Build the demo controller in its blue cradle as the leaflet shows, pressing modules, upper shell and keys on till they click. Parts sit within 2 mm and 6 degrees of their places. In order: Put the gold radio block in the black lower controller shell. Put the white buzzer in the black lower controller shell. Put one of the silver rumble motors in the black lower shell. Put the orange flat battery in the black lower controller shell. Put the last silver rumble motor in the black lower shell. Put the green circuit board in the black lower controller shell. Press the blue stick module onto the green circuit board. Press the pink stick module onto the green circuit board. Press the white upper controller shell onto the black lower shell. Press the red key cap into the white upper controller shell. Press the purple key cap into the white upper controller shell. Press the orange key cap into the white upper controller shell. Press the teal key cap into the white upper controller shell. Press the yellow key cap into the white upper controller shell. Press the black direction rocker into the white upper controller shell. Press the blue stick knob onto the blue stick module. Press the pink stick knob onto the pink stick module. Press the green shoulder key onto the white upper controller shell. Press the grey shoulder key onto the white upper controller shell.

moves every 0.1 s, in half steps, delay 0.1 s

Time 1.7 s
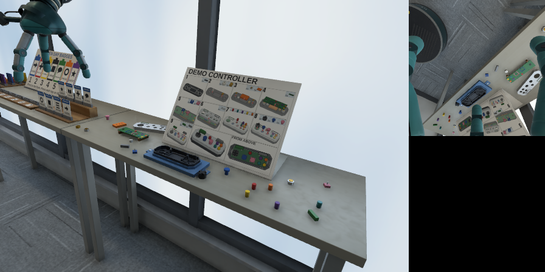C522 R402532409500600500536500593148t500416653i573542653m427542653e435463366

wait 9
R500504500502498500500
R494526501508492500500t500506500i495497500m505497500
R491554504515484503500t500512500i490494500m510494500
R507580505519474502500t500511500i490494500m510494500
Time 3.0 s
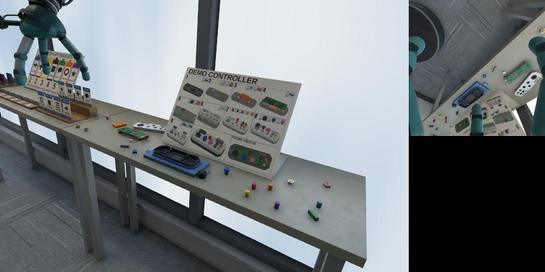C522 R401536409500600504533497594144t500420653i569540653m431540653e435466365

R528594504521466501500t500509500i491495500m509495500
R547600500518462500500t500506500i491495500m509495500
R557596497518460500500t500505500i491495500m509495500
R566590491518458496500t500505500i491495500m509495500
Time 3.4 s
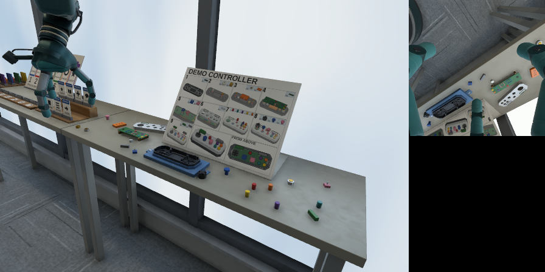C522 R407555410496599516509484598116t500432653i557533653m443533653e438481360

R571586486517458494500t500507500i491495500m509495500
R576578481515458493500t500508500i490494500m510494500
R581572476512456491500t500508500i490494500m510494500
R585560468512454489500t500508500i490494498m510494498
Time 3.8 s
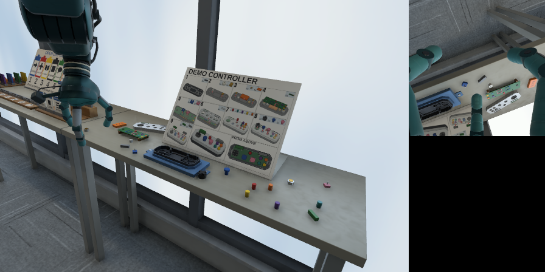C522 R425573407493596526474473593090t500442653i544525653m456525653e448503347

R588552462511454487500t500508500i490494493m510494493
R592538453509454486500t500508500i490494488m510494488
R592526446507456486500t500510498i489494486m511494486
R591514440505456485500t500512492i490494490m510495490
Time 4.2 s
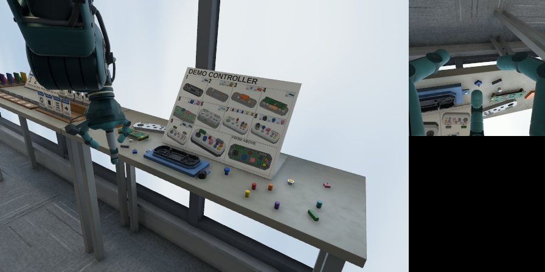C522 R443582398492595530444471577061t500453652i530517641m470517641e457517331

R590506437503456485500t500512488i491495495m509495495
R588496435500458484500t500512487i491495499m509495499
R585490433498460484500t500511491i496497500m504497500
R585482433496462484500t500508496i496498500m504498500
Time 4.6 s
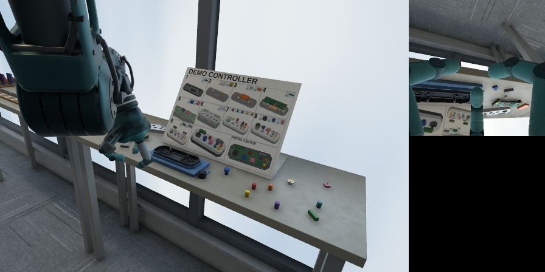C522 R460582386492595529423476559037t500467639i520512637m479512637e464523317

R583478434496462484500t500506499i496498500m504498500
R581472432495462487500t500505500
R579470433493462487500t500505500
R579466433491464488500t500506500
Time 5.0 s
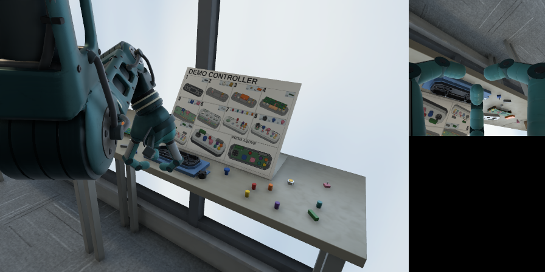C522 R477577372494597524408485536025t500476637i517510637m483510637e469527301

R577464433491464488500t500502500
R577460433489464488500t500501498i497498498m503498498
R577460433487462489500t500502500i499500500m501500500
R577460433488462491500t500502499i498499499m502499499
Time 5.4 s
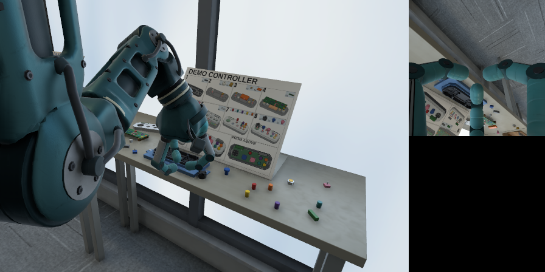C522 R496568356496599515400495507019t500480636i515508636m485508636e469528286

R577460433486462491500t500504499i496498498m504498498
R577464433486462491500t500501500i501501500m499501500
R575472434484460493500i502501501m498501501
R566492440487464495500
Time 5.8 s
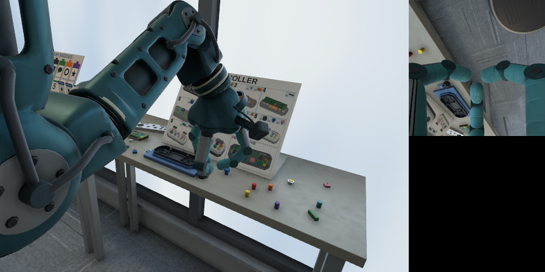C522 R510561344498600506401499484016t500482636i514508635m486508635e466528283

R551508454491470496500
R529512473495482497500
hold
R500502500500498498500
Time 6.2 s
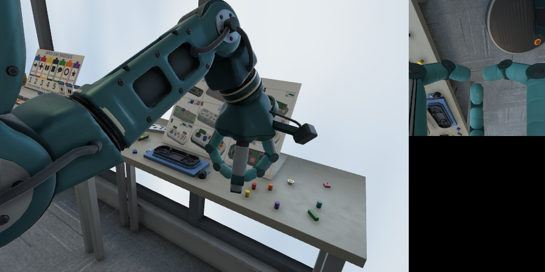C522 R519562336500600500406500466019t500482636i515509636m485509636e463527282

hold
R500500500
hold
B502500506
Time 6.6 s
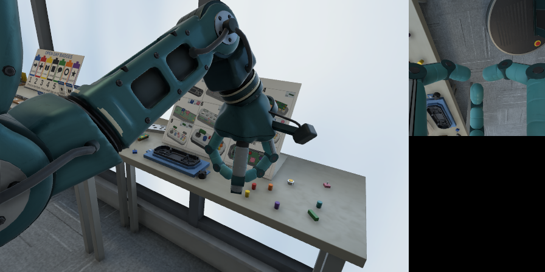C522 R519562336500600500406500466019t500482636i515509636m485509636e463527282

B506500516
B510500529
B514501540
R499502504 B518501551
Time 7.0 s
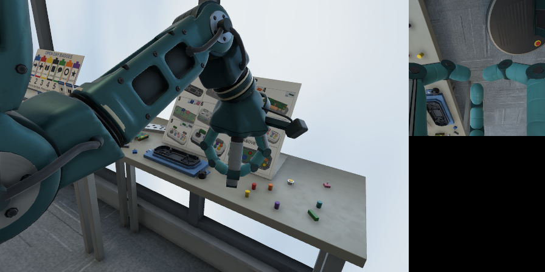C522 R516562341500600501408500461019t500482636i515509636m485509636e463527284

B521501560
R498500502 B524501567
B526502574
B528502579
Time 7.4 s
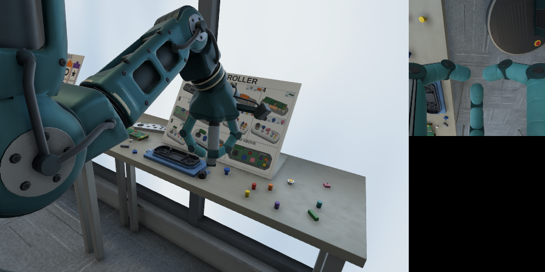C522 R503562361500600500418500443019t500482636i515509636m485509636e463527294

B529502582
B530502582
B530502583
B528502579
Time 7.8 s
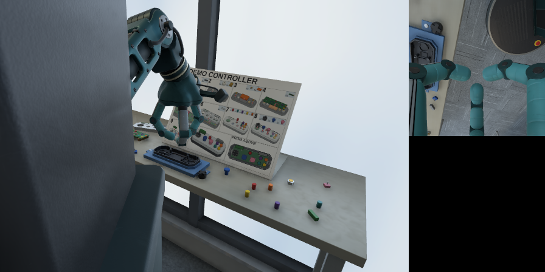C522 R487562378500600500431500427019t500482636i515509636m485509636e462527303

B527502575
B525502569
B522502562
B518501553
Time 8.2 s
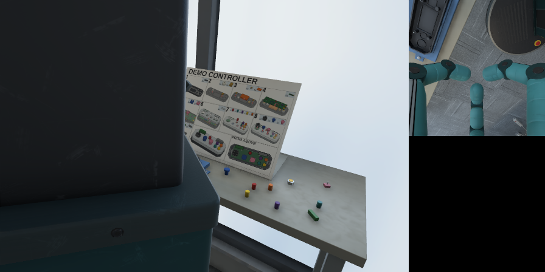C522 R467562391500600500448500414019t500482636i515509636m485509636e458527313

B515501543
B512501531
B508501520
R503500499 B504500507
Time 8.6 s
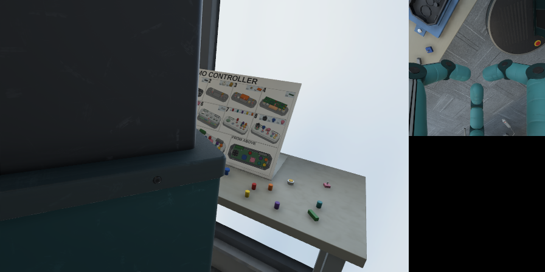C522 R455562396500600500459500409019t500482636i515509636m485509636e455527318

B508500491
B520500473
B534499454
B544498439
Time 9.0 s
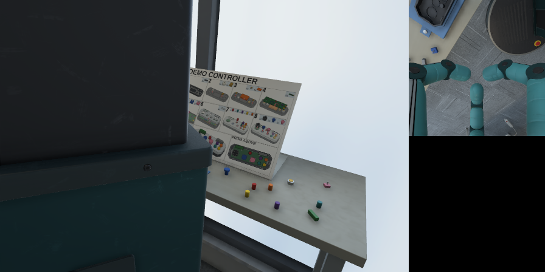C522 R456561400500600501455501411019t500482636i515509636m485509636e453527322

R499504511 B550497432
B550497434
B544498442
B533499455
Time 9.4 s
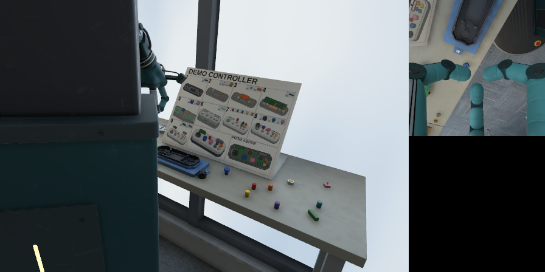C522 R465562420500600500440500420019t500482636i515509636m485509636e448527341

B519499473
hold
R497498495
hold
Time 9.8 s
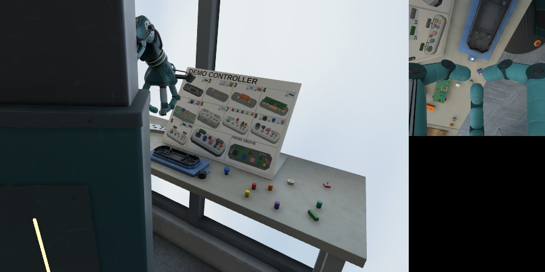C522 R470562426500600500434500425019t500482636i515509636m485509636e447527351

hold
hold
hold
hold
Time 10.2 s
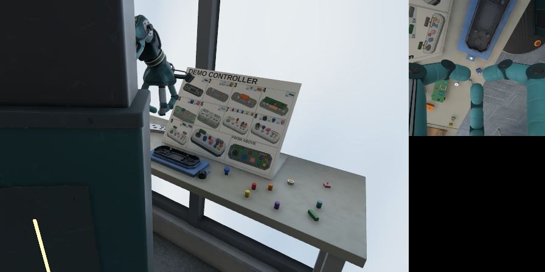C522 R470562425500600500435500424019t500482636i515509636m485509636e447527351

hold
hold
hold
R487484509498492499500t500498500i502501500m498501500
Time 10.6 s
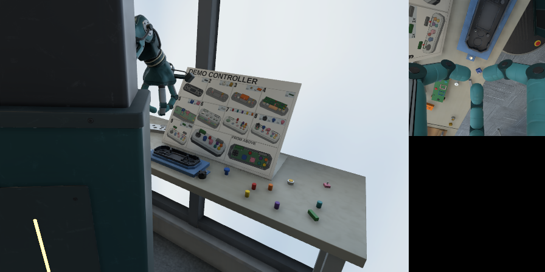C522 R470562425500600500435500424019t500482636i515509636m485509636e447527351

R469470520498484499500
R442472535498476499500
R420486545498474501500
R407496552496474501500
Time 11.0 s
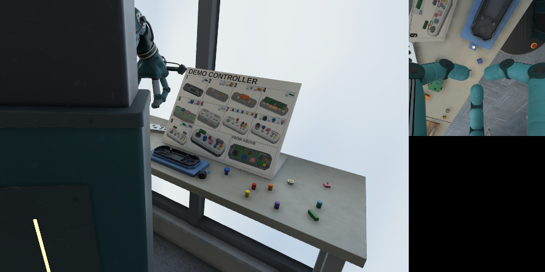C522 R459557431501600499447499415023t500480636i517510636m483510636e449528358

R407504554496474501500
R407508554498474501500
R407508554498476501500
R407508554498476501500
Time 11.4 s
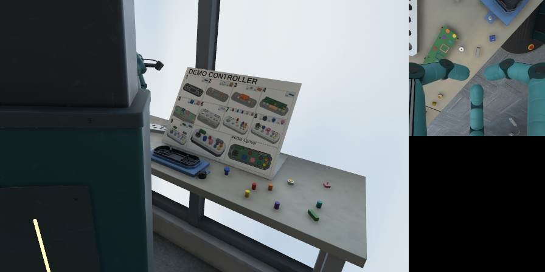C522 R442558441502600497461498408023t500480636i517510636m483510636e448528367

R407508554498476501500
R407510554497476503500
R407508554497476503500
R409508554499476504500
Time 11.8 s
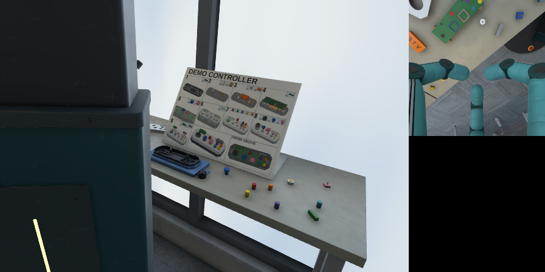C522 R423560452502600494477495403023t500480636i517510636m483510636e442526380

R407508554499476502500
R407508552498476501500
R407508552498476501500
R409510554499476504500
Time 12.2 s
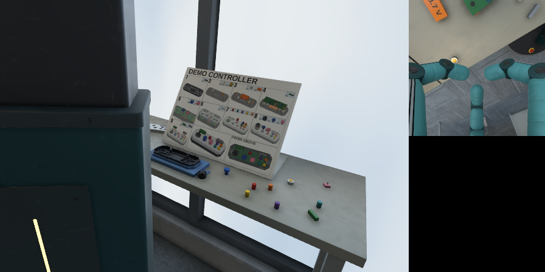C522 R403562463503600492494492400023t500480636i517510636m483510636e433521392

R409514554499476504500
R411520553499474504500
R417528548497474503500
R440536534499478504500
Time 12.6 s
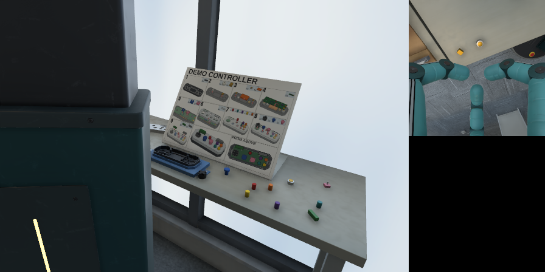C522 R384565474503599490513490401023t500480636i517510636m483510636e422511405

R464538523499482502500
R487526509
R496508505
R502502501501500502500
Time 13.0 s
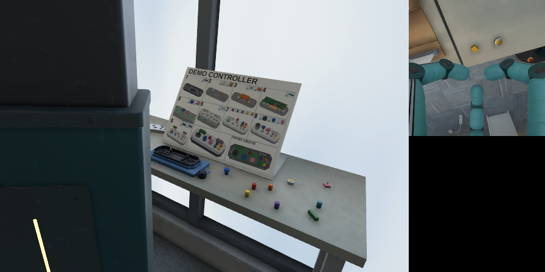C522 R377571477503599489523489403023t500480636i517510636m483510636e416503412

hold
hold
hold
R500510500e501510498
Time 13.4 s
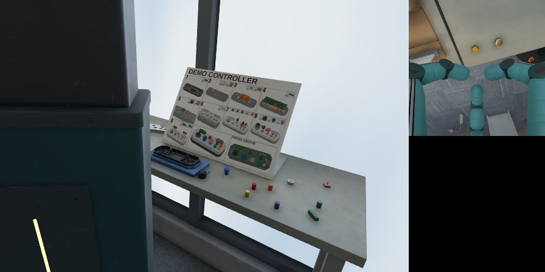C522 R377572478502599490523489403023t500480636i517510636m483510636e416504412

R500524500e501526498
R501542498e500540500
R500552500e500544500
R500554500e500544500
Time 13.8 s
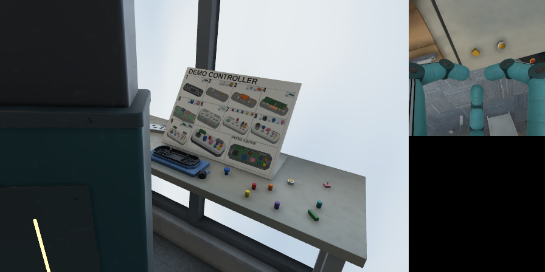C522 R378578477502599490523489403023t500480636i517510636m483510636e416508412

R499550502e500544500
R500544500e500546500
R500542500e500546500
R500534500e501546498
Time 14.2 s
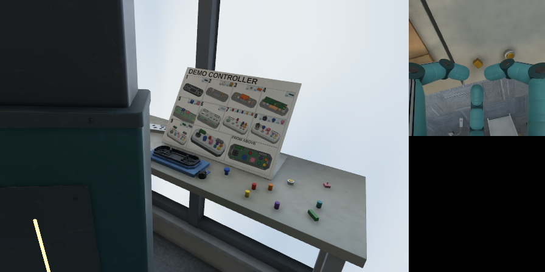C522 R378589477502599490523489403023t500480636i517510636m483510636e416520412

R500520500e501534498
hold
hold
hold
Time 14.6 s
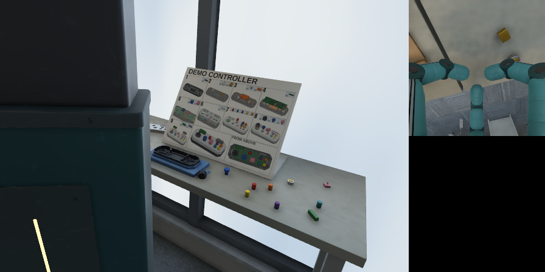C522 R377592478502599490523489403023t500480636i517510636m483510636e416524412

hold
hold
R504480501501508498500
R512462502503518497500
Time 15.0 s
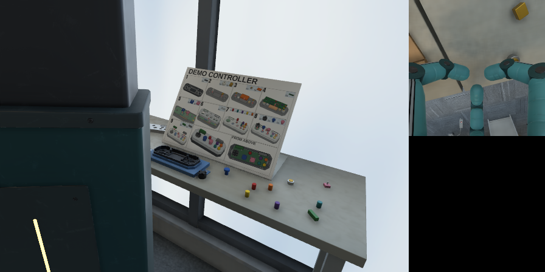C522 R378591477503599490523489403023t500480636i517510636m483510636e416524412

R528462504506534493500
R544476507507548492500
R555488510507554492500
R559498511507556490500
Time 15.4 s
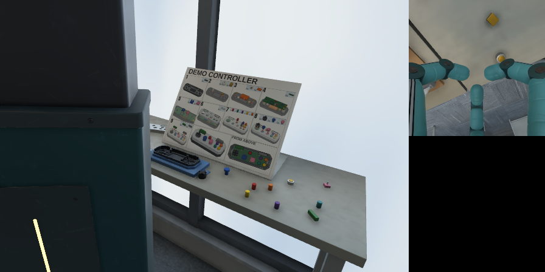C522 R384584479504600493495493400023t500480636i517510636m483510636e417526410

R559504511509556490500
R557506511509556490500
R554516508509552492500
R544524507508546494500
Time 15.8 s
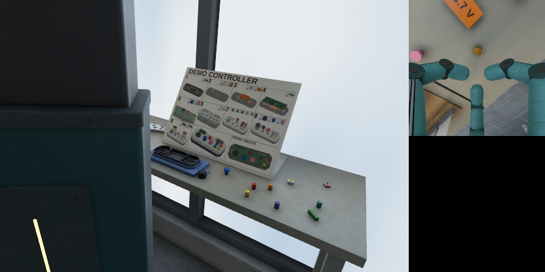C522 R397585481508600496456500410023t500480636i517510636m483510636e419526411

R527530506506532495500
R512528503503520497500
R504518501
R501508498
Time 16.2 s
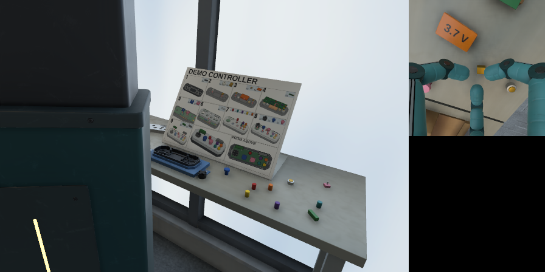C522 R402591482510599498439505421023t500480636i517510636m483510636e419524413

hold
hold
R495504494
R493512489502502501500
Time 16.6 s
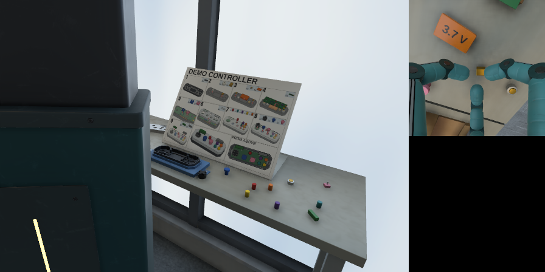C522 R402592482510599498439505421023t500480636i517510636m483510636e418524413

R495520490
R497524495
R501522498
R500518500
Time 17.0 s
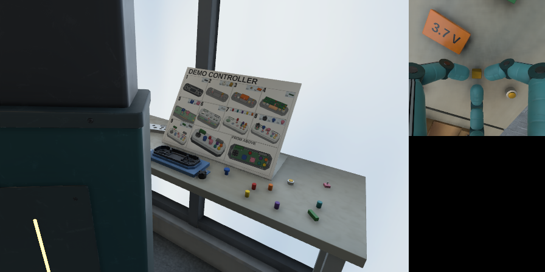C522 R401596480510599499438505422023t500480636i517510636m483510636e418524412

hold
R500502500
hold
hold
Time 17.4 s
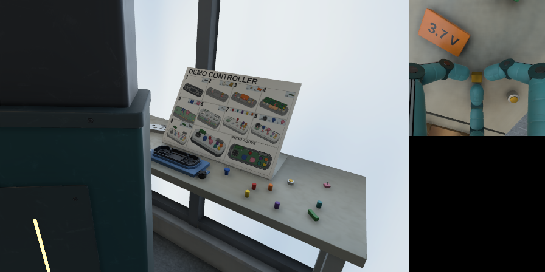C522 R401597480510599499438505422023t500480636i517510636m483510636e418524413

Rt500505500i496498500m504498500
hold
Rt500505500i496498500m504498500
Rt500504500i496498500m504498500
Rt500504500i496498500m504498500
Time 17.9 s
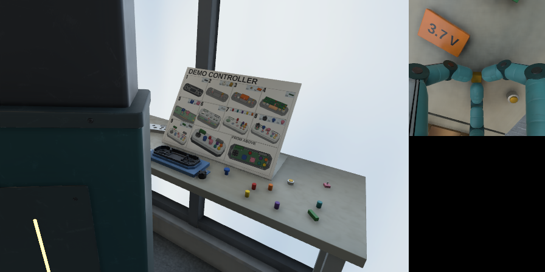C522 R401597480510599499438505422015t500485636i514508636m486508636e418524413

Rt500504500i496498500m504498500
Rt500500499i498499498m502499498
Rt500502497i496497496m504498496
hold
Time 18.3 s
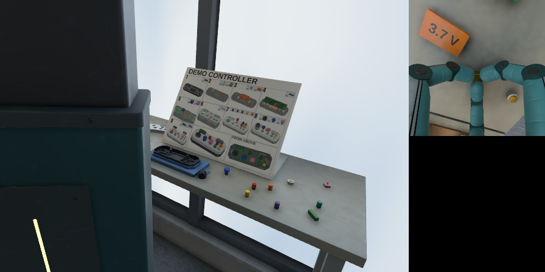C522 R401597480510599499438506422011t500487637i512507637m488507637e418524413

Rm504497497
Ri495497497
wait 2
R502484499
R508468494500502500500
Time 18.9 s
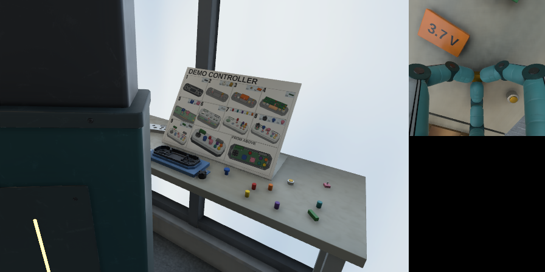C522 R401597480510599499438505422011t500487636i512507636m488507636e418524413

R532460476500506500500
R560464453500510500500
R581474439498512499500
R589484433498512499500
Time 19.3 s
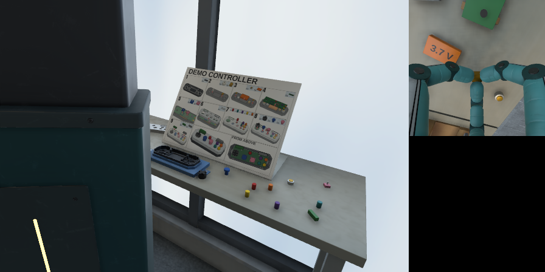C522 R411589472510600499433505426011t500487636i512507636m488507636e426534403

R591490431498512499500
R592494429499512498500
R592494429499512498500
R592494429499510498500
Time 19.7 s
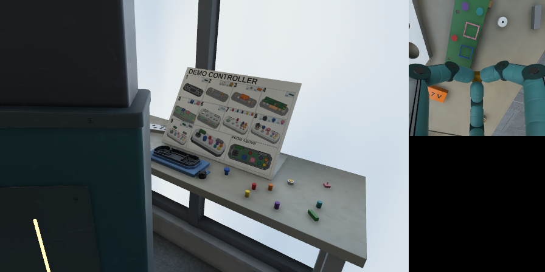C522 R430587458510599497427505431011t500487636i512507636m488507636e438543388

R591494431500510500500
R591496431500510500500
R589496431498510499500
R589496431499510498500
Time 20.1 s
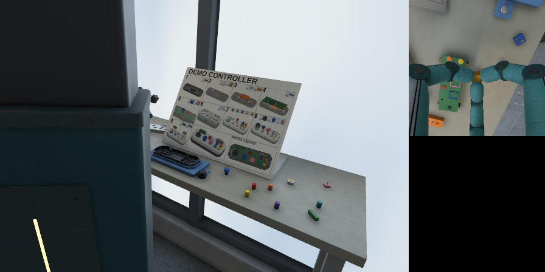C522 R447586446509600497423505436011t500487636i512507636m488507636e445547377

R589494431499512498500
R589494431498512499500
R591494431498510499500
R591496431501510498500
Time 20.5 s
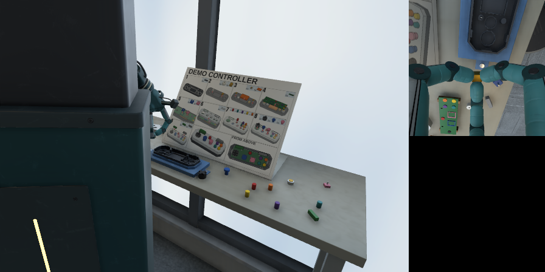C522 R468585429508600495418504443011t500487636i512507636m488507636e449548359

R589498431501510498500
R587500432499512498500
R581506439499512498500
R570512448499510498500
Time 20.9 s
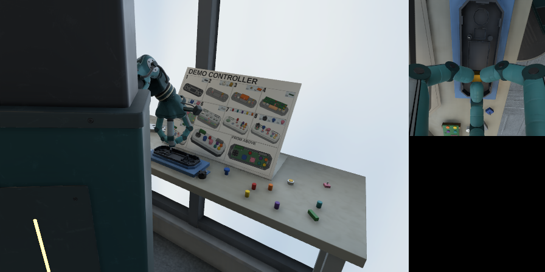C522 R484585417508600495414505449011t500487636i512507636m488507636e446547351

R546520466501508498500
R522524483
R506516495
R500506500
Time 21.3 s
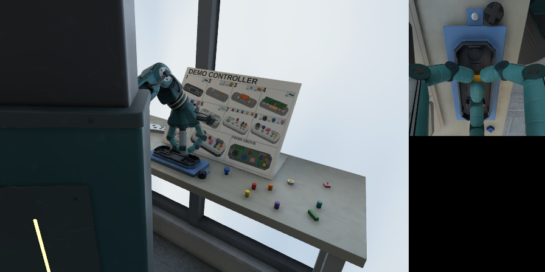C522 R492588411508600495412505453011t500487636i512507636m488507636e442547348

hold
hold
R501502502
R503506503
R503510503
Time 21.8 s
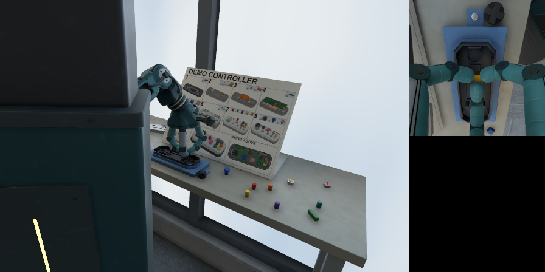C522 R492589411509599495412505453011t500487636i512507636m488507636e442547348

R501514502i495496496
R500514500
R500512500
R500508500
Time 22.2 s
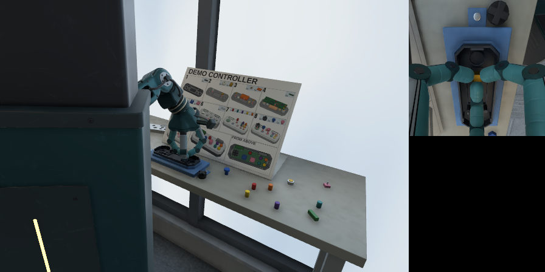C522 R492591411509599495412505453011t500487636i512507636m488507636e442547348

R500506500
hold
hold
Rt500502499i496497497m503498498
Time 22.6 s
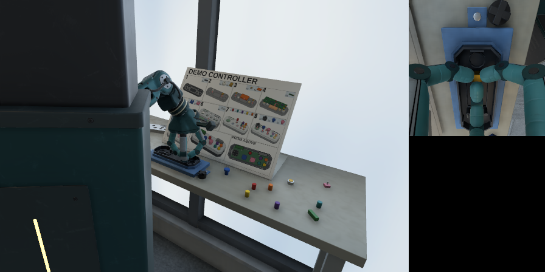C522 R492593411509599495412506453011t500487636i512507636m488507636e442547348

Rt500501499i499499499m501499499
Rt500499500i501500500m499500500
Rt500498500i501501500m499501500
Rt500497500i502501500m498501500
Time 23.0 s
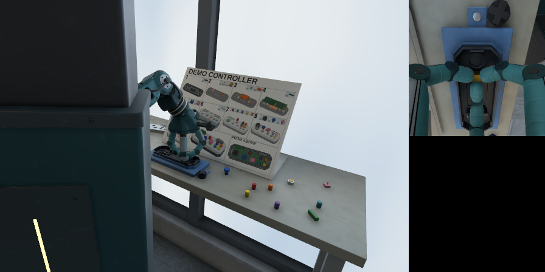C522 R492593411509599495412505453011t500486636i512507636m488507636e442547348

Ri503502500m498501500
Rt500498500m498501500
hold
Ri502501501
hold
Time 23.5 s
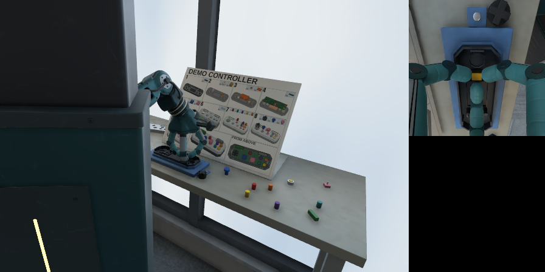C522 R492593411509599495412505453017t500483636i514508635m485508636e442547348

R500496500
R500490500i502501502
R500486500i501500501
R500482500
R500482500
